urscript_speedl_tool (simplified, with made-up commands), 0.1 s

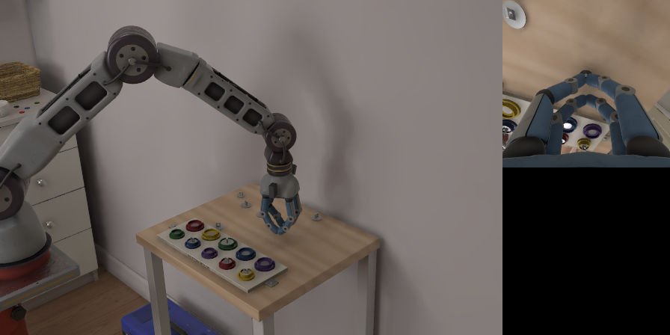R 40 791 1396, 0 100 0, 91 0 -41, 0, tips 19 -6 145, 18 7 146, -18 4 145, -18 -5 145. Base. Camera 1634, -2 41 91, 100 5 0

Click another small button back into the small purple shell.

speedl(in_tool([-0.157, -0.122, -0.069, 0.00, 0.00, 0.00]), a=5)
rq_move(255)
set_thumb([0.000, 0.000, 0.000])
set_index([0.000, 0.000, 0.000])
set_middle([0.000, 0.000, 0.000])
set_ring([0.000, 0.000, 0.000])
set_base([0.000, 0.000, 0.00])
